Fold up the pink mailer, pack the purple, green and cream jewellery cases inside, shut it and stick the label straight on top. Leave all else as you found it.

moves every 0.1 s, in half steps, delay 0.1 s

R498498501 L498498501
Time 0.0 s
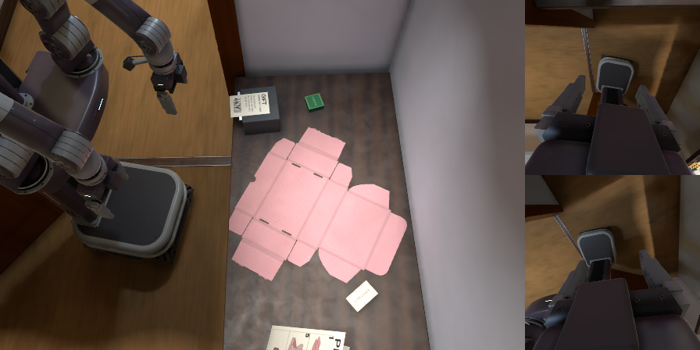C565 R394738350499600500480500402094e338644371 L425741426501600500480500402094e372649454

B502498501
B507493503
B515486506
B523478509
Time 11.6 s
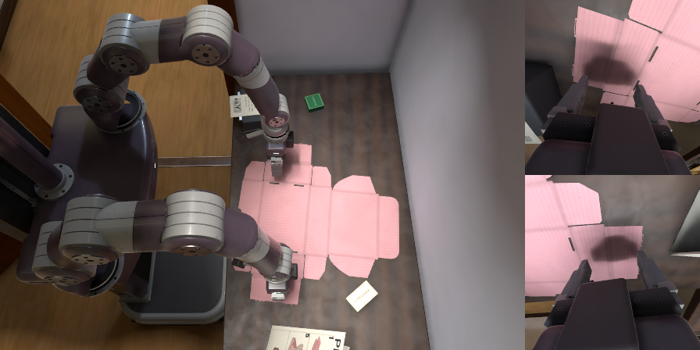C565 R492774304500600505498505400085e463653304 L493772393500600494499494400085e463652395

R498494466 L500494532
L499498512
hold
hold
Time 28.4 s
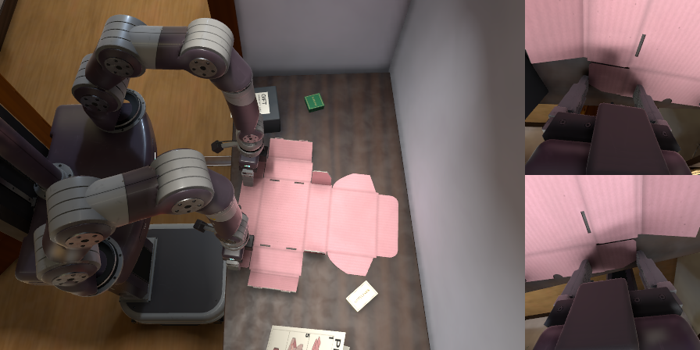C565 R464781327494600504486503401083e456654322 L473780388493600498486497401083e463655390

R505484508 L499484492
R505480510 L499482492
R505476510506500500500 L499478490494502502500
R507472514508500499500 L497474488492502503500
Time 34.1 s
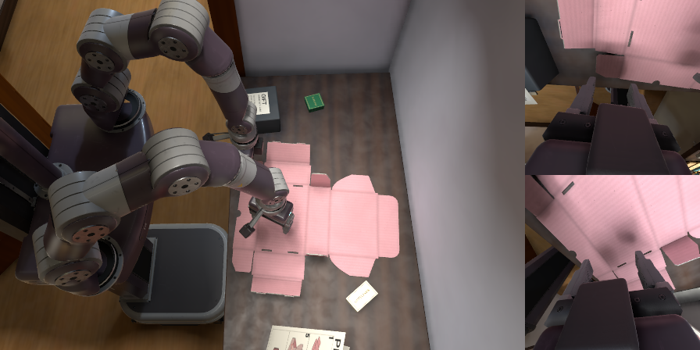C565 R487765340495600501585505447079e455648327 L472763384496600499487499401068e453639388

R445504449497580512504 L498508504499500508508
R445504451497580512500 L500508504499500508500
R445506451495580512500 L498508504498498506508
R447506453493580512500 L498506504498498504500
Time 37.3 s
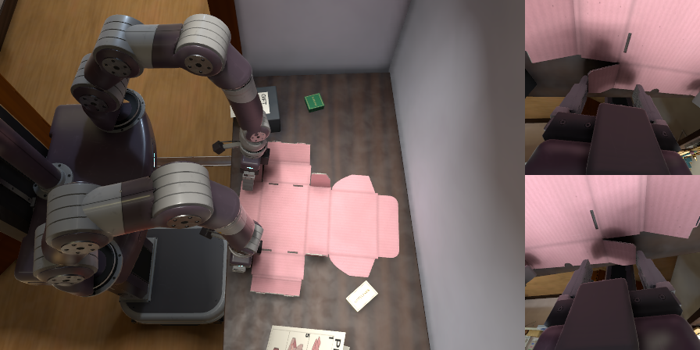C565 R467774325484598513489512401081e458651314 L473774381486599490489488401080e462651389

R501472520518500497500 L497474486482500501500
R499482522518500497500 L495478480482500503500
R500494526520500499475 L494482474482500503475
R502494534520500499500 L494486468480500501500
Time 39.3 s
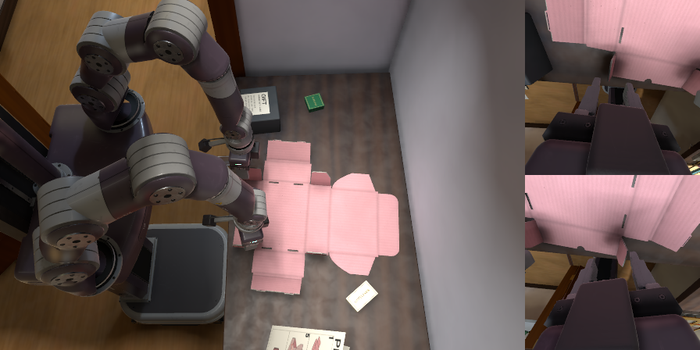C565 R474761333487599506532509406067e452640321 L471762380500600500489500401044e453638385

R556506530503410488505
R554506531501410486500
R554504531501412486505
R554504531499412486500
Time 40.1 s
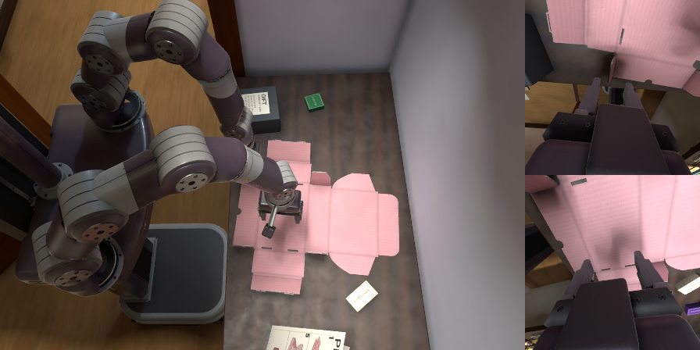C565 R495764344499600500599500489076e457649329 L471762381500600500489500401044e453637384

hold
hold
R498498498
R498514500 L500512500
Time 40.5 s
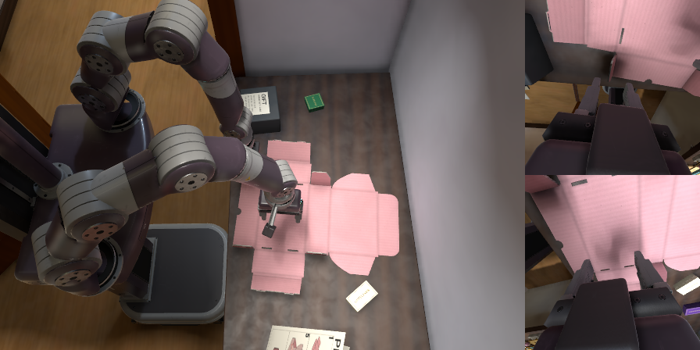C565 R495764344500600500599500489076e457649329 L471762380500600500489500401044e453637384

R498540502 L500536504
R500560504 L500552506
R500566504 L500556506
R498554502 L498546504
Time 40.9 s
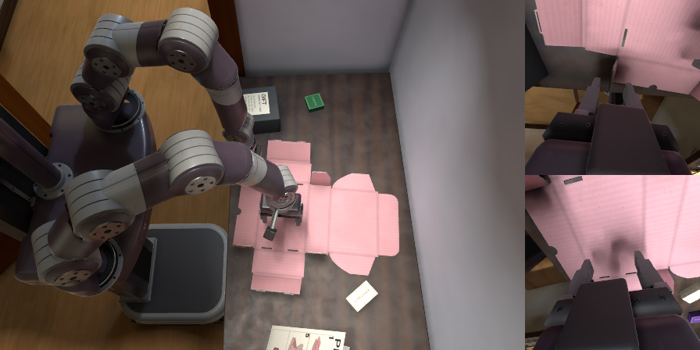C565 R495773345500600500599500489076e459655330 L472770381499600500489500401044e457643384

R498536500500502498500 L496528502
R498520500 L496510496502502498486
R498512500 L497500490
R498510498 L497498490500500500500
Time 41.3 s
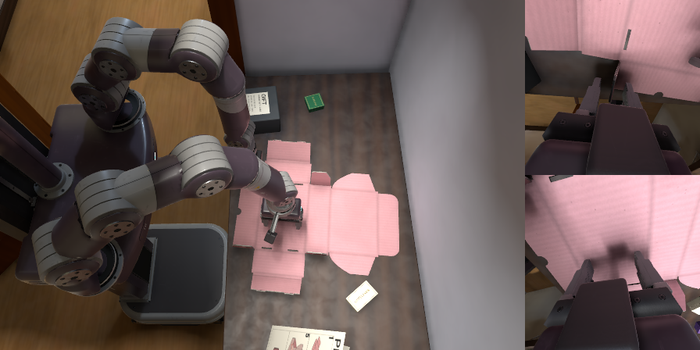C565 R495780345500600499599500488076e462662332 L471775381500600500488500401030e460649384

R498508498
R498510498
R498512498
R498514498
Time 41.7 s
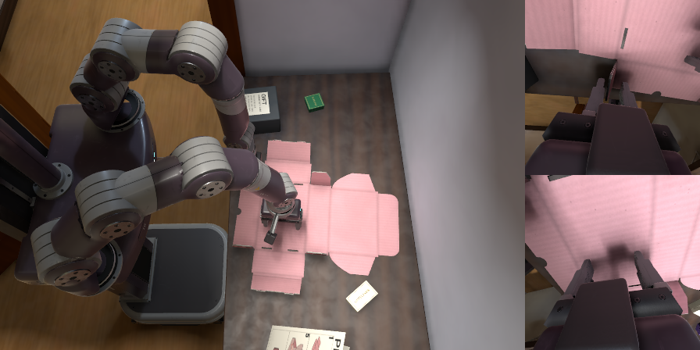C565 R495781345500600500599500488076e462663332 L471775380500600500488500401030e460649383

hold
hold
hold
L500498498500500500478
hold
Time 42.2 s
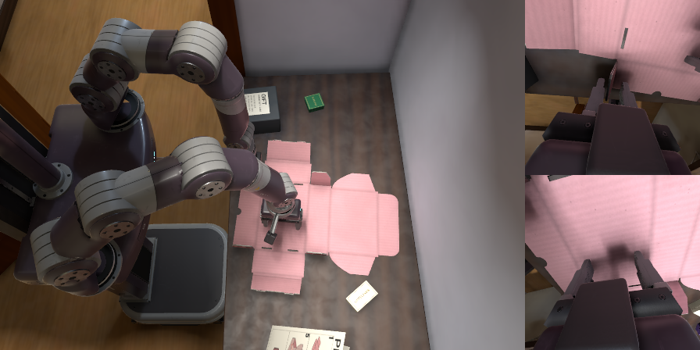C565 R495781345500600500599500488076e462663332 L471775380500600500488500401030e460649383

hold
L500500500500500500497
L504498500
L510494499
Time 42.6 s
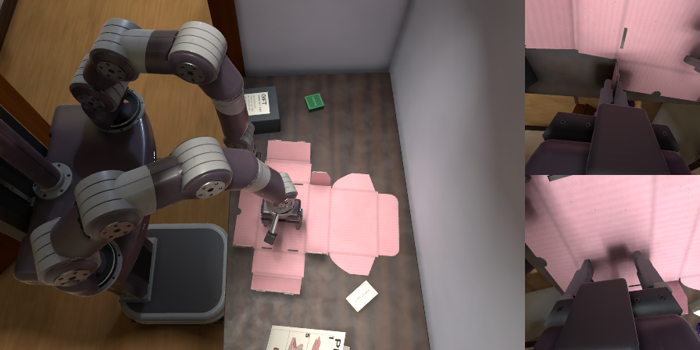C565 R495781345500600500599500488076e462663332 L471775380500600500488500401006e460649383

L522488497
L532484496
R498514498 L540484495
L546486493
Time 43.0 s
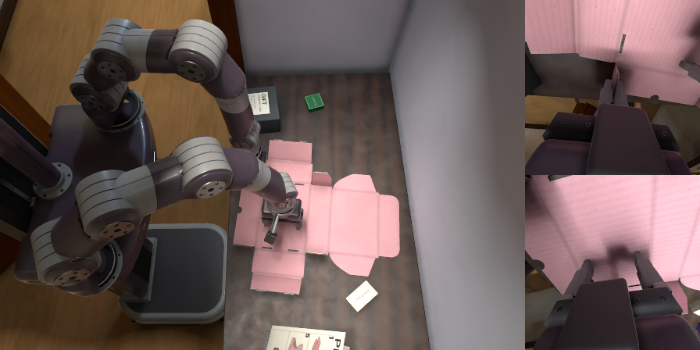C565 R495781345500600500599500487076e462663332 L475774380498600500488500401006e460649383

L552488491
L555490488
L555500486498498494507
R488514499 L557510486497496492500
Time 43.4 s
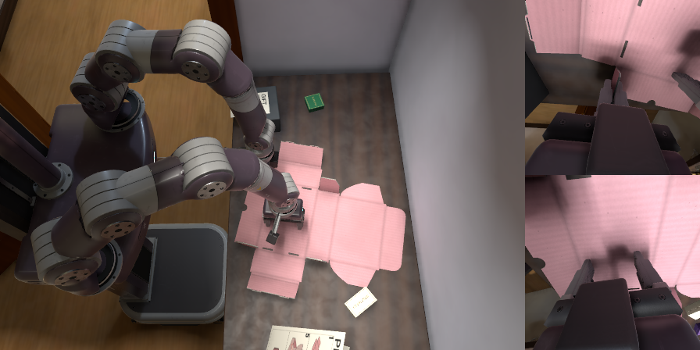C565 R496781345500600500599500488075e463663332 L483772380497600501487501401007e462649383

L557522486
R502500498 L502500498500500500500
hold
hold
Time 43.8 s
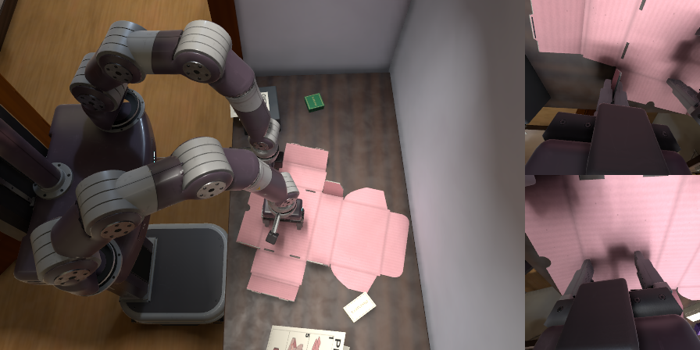C565 R496781345500600499599500488076e463663332 L485772379497600501486500401007e463650383

hold
R496500500
L496498500500500500531
R498504500
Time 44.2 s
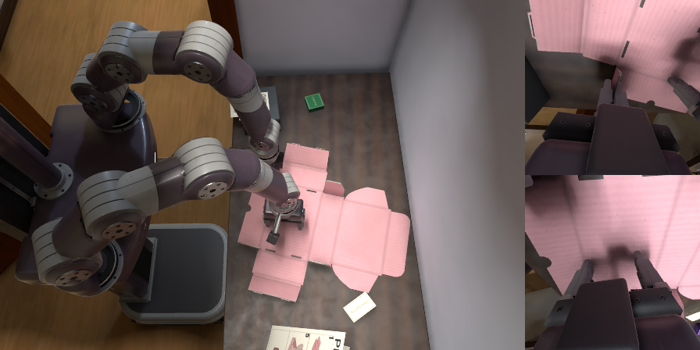C565 R496781345500600499599500488076e463663332 L485772379497600501486500401021e462650383

R498506500 L496500500500502500492
R496506498500496500500 L492500499
R492506499500492500500 L486500497500502498488
R486508497500490498500 L478498495500498498500
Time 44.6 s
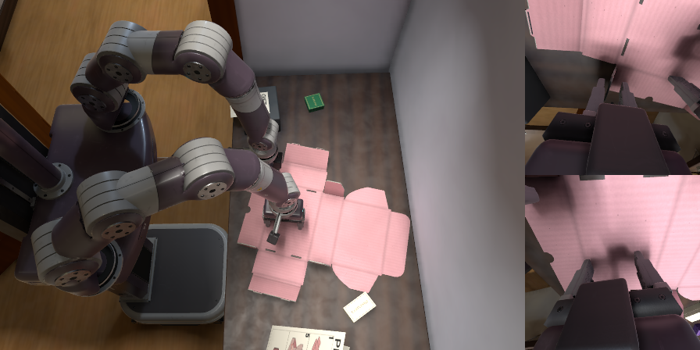C565 R496781345500600500599500490076e463663332 L484772379498600501485500401020e462650383

R482508497500486498500 L471498492500494498490
R478508495500484500500 L467498490500492498500
R476508494500482500500 L463498490500492498497
R476508494500482500500 L463498488500490498500
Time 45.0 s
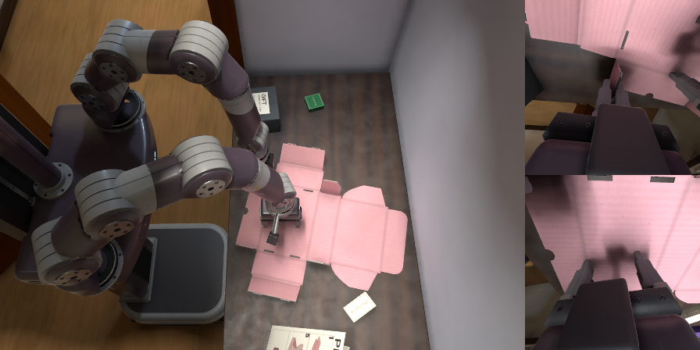C565 R493781345500600500600500501076e462662332 L477772378499600501489500401007e460648381

R480508495500484498500 L465498488500488500497
R484508495498486498500 L471498490500488500500
R486508497498488500500 L477498491500490500500
R490508497500492500500 L484498493500492500500
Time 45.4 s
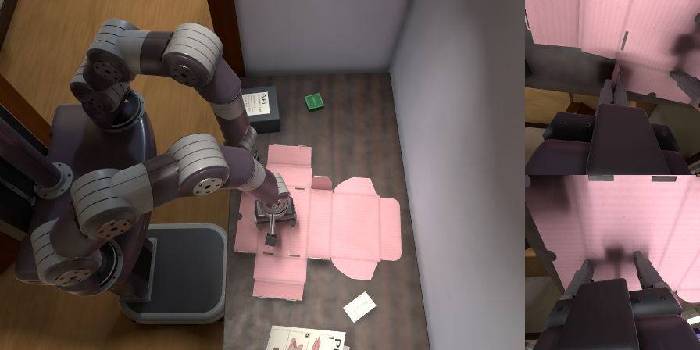C565 R490781345500600499599500510076e461661332 L472772376500600500497500400006e458647379

R492504497500496498500 L490498495
R494496498500498498500
R500488496500504498500
R515482491500518498500
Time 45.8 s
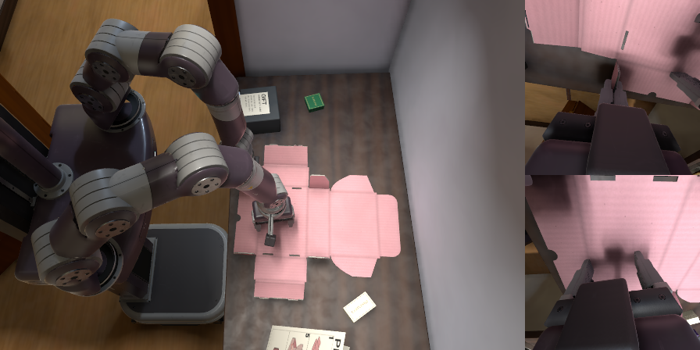C565 R489781345500600500599500513076e460660332 L471773375500600500499500400006e457647378

R525480488502528500500
R518488493502520500500
hold
hold
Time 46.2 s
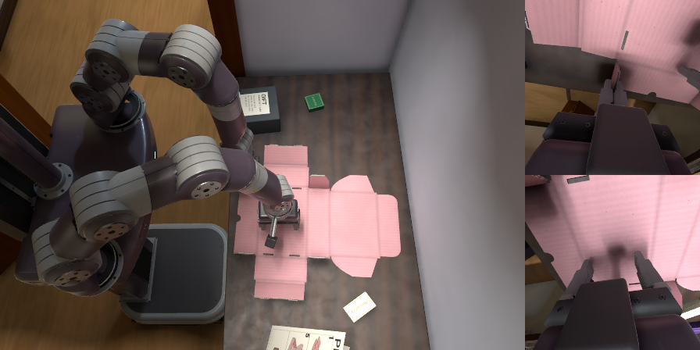C565 R493778343500600501600500499076e461659330 L471772375500600500499500400006e457647378

hold
hold
R506506502500506500500 L498498500500500500524
R510514501500512500500
R508514501500510500500
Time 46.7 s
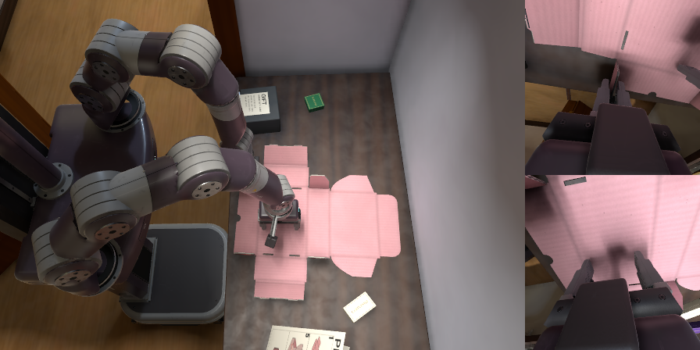C565 R494779343500600500600500494076e462661330 L471772375500600500499500400030e457647379

R502512500 L498500500500500502500
R500508500 L496506502501508508500
R498508500 L494512504501516514500
R498510500 L496510504499514510500
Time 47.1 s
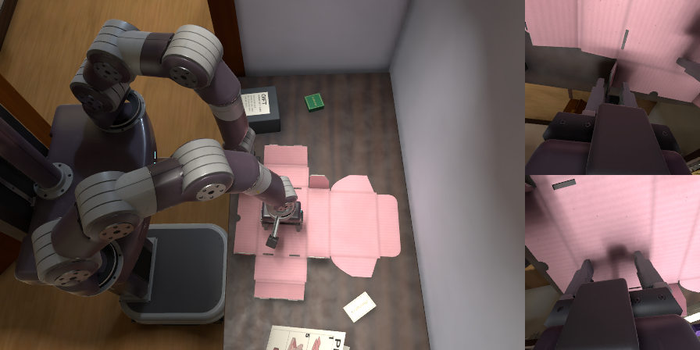C565 R495781343500600500600500493076e462662331 L470773375496600501495500400030e458647379

R498512500 L498504502
R498514500
R498518500
R498520500
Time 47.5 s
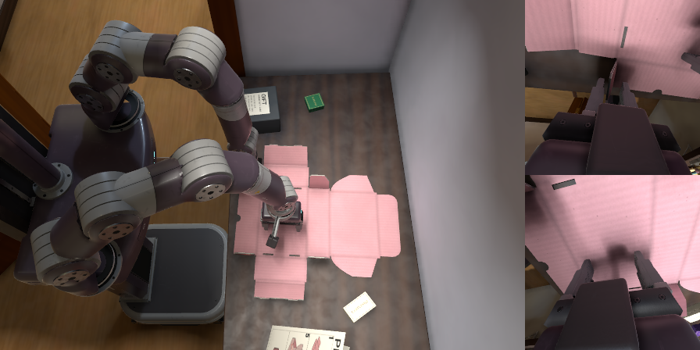C565 R495781343500600500600500493076e463663331 L470774376493600500491500400030e460649379

hold
R498522500
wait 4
L504500502
hold
hold
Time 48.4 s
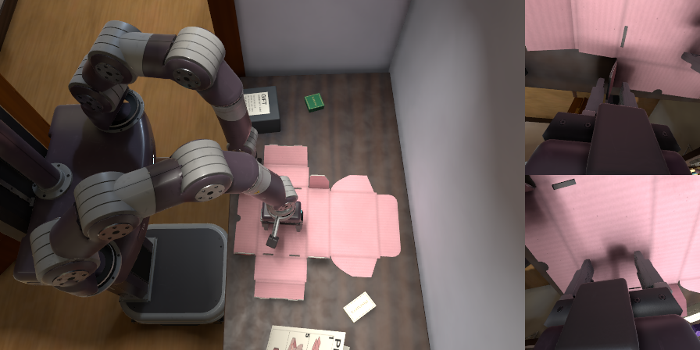C565 R495781343500600500600500493076e463663331 L470774376493600500491500400030e460649380

hold
L502500502502500500477
R498524500
hold
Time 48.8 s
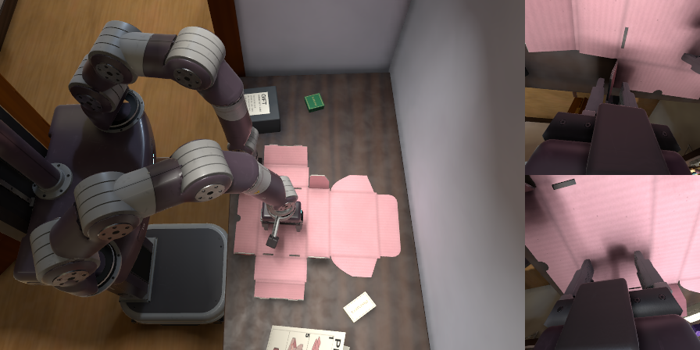C565 R495781343500600500600500493076e463663331 L470774376493600501491500400028e460649379

L502498500
L506496500
L514492499
L522490501
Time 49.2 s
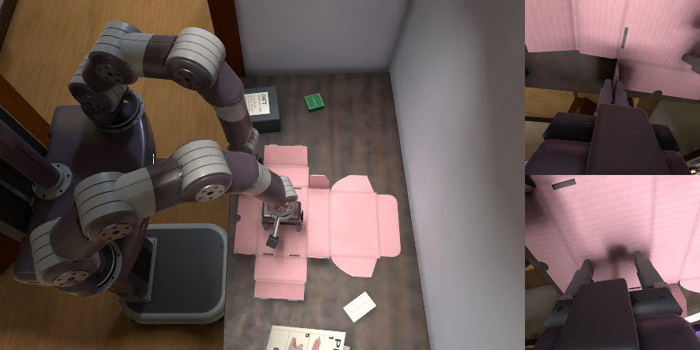C565 R495781343500600500600500493076e463663331 L470774376493600501491500400007e460649379

L528488500
L534490500500500500500
L538490498
L544492497
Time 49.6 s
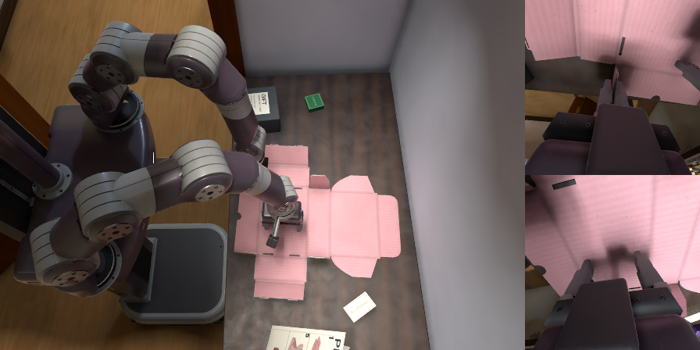C565 R495781343500600500600500492076e463663331 L474773376492600501491500400007e461649380

L544498497500500496500
L544504497500500494500
L538508498499500492500
L526508498
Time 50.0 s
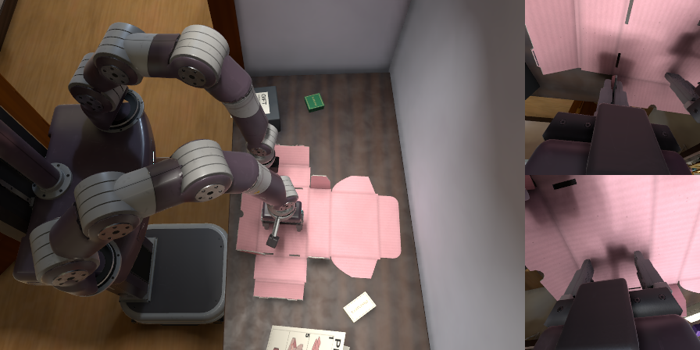C565 R495781344500600500600500492076e463663331 L482772375493600501491500400007e462650381

hold
hold
hold
L518510499500500496500
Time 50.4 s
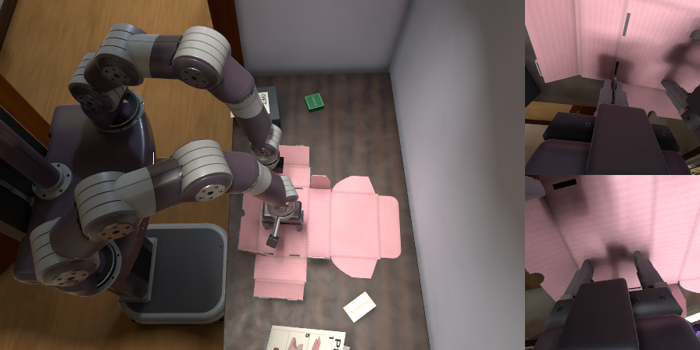C565 R495781344500600500600500492076e463663331 L484772375495600501491500400007e462651381

L532516498500500494500
L538522498500500494500
L534526498500500494500
L528530500500500494500
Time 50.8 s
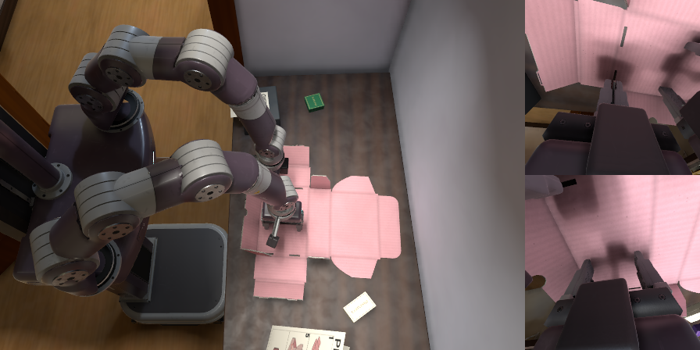C565 R495781344500600500600500492076e463663331 L489773375497600500491500400007e464653381

L520530501
L514528501
L506522500
L496508500
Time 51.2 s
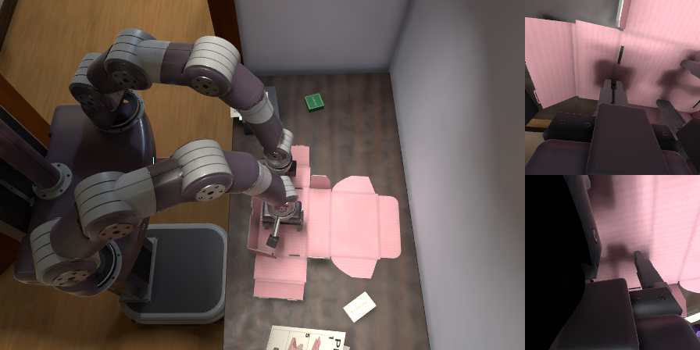C565 R495781344500600500600500492076e463663331 L494777374499600500491500400007e466657381

L484494501
L472482504500500502500
L462476504500500506500
L458476503501500508500
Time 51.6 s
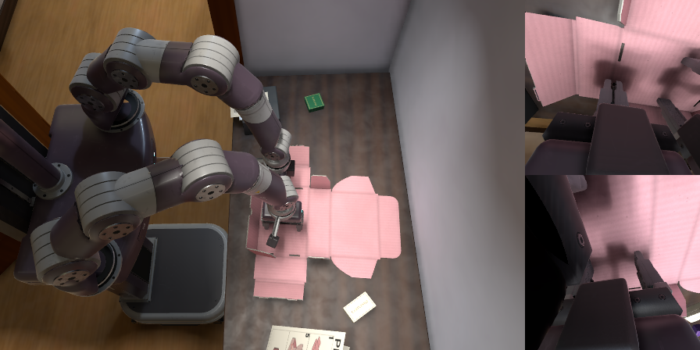C565 R495781344500600500600500492076e463663331 L492776375499600500491500400007e465655381

L460478503503502508537
L474484504
L490494501
hold
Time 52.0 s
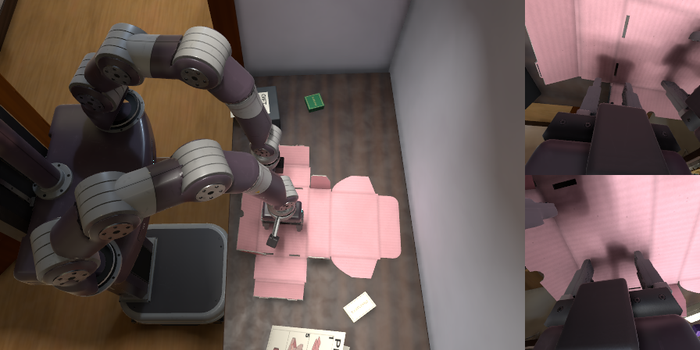C565 R495781344500600500600500492076e463663331 L485772375496600501491500400044e462650381

L504502500
L532502500500498500500
L564504498500498498500
L594508496500498496500
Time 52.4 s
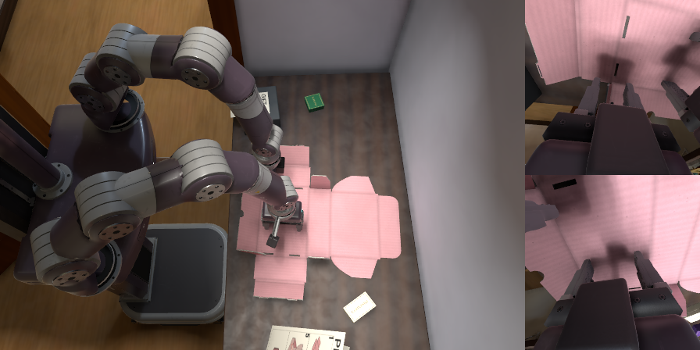C565 R495781344500600500600500492076e463663331 L487772375495600501491501400044e463651381

L606510495
L612508497500498496500
L610508497498498494500
L598508496
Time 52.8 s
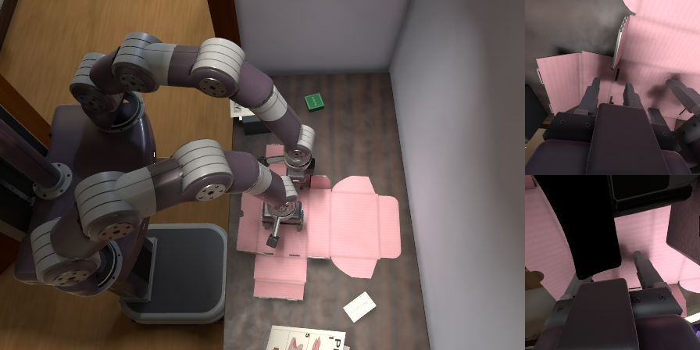C565 R495781344500600500600500492076e463663331 L507774375496600501493501400044e469661382

L580506497500500494500
L546502497
L518500499
hold
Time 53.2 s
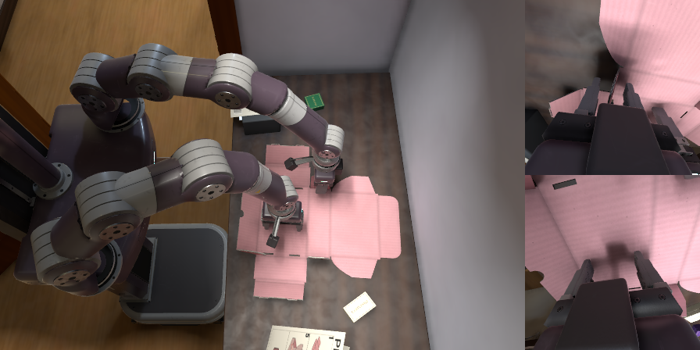C565 R495781344500600500600500492076e463663331 L523775374499600500493500400044e473671383

hold
hold
hold
L500502498
hold
